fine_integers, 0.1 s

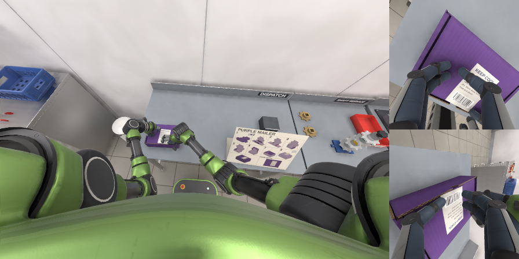R 408 224 109, 2 75 -66, 1 66 75, 30, tips 0 -25 146, 12 23 147, -12 23 147. L 477 322 98, 17 0 -99, 49 -86 9, 14, tips 0 16 146, 12 -15 146, -12 -14 146. Base. Camera 93 5 962, 44 3 -90, 7 -100 0
40801,22360,10893,322,28490,12967,3023,0,-2466,14571,1151,2265,14664,-1152,2270,14665,47711,32156,9766,29782,8012,2579,1365,0,1641,14580,1151,-1495,14643,-1151,-1374,14641,0,0,0

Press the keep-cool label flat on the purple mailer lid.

40895,22434,11227,388,28482,12958,2939,0,-2373,14549,1151,2277,14658,-1151,2282,14660,47754,32053,9170,29721,8017,2632,1598,0,1615,14572,1152,-1471,14633,-1152,-2023,14942,-2,14,6
